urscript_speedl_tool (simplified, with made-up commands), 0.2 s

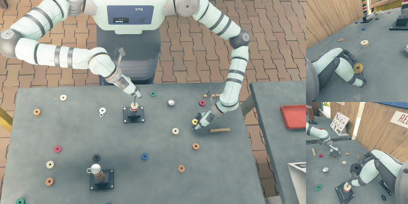R 20 882 470, 38 88 27, 58 0 -81, 17, tips 14 19 91, 14 58 92, 5 38 53. L 312 1140 447, -43 88 20, 42 0 91, 25, tips 14 -13 91, 13 -65 92, 5 -37 63. Base. Camera 1142, 9 90 43, 100 -10 0

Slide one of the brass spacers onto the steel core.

right: speedl(in_tool([-0.012, 0.000, 0.022, 0.00, 0.00, 0.00]), a=5)
right: rq_move(251)
right: set_thumb([0.000, 0.000, 0.000])
right: set_index([0.000, 0.000, 0.000])
right: set_middle([0.000, 0.000, 0.000])
left: speedl(in_tool([0.000, 0.000, 0.000, 0.00, 0.00, 0.00]), a=5)
left: rq_move(174)
left: set_thumb([0.000, 0.000, 0.000])
left: set_index([0.000, 0.000, 0.000])
left: set_middle([0.000, 0.000, 0.000])
set_base([0.000, 0.000, 0.00])
